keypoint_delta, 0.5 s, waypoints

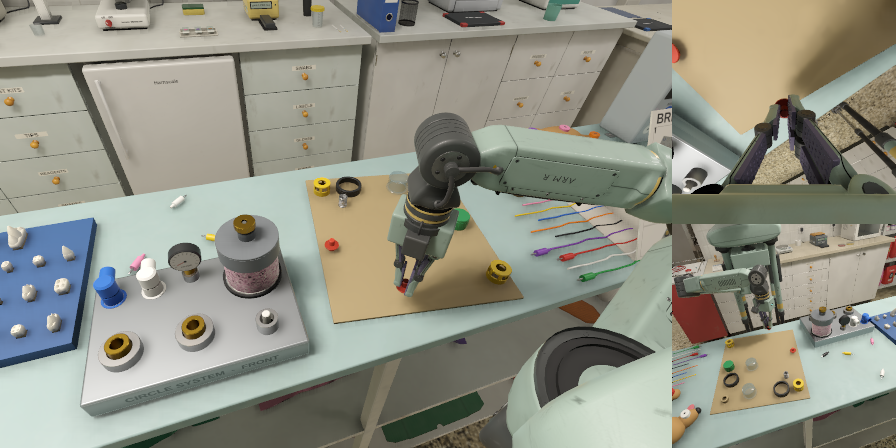R 142 479 376, 0 100 0, 92 0 -39, 9. Base. Camera 558, 4 69 72, 100 -5 0

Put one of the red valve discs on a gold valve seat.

R322457447504499499496499502
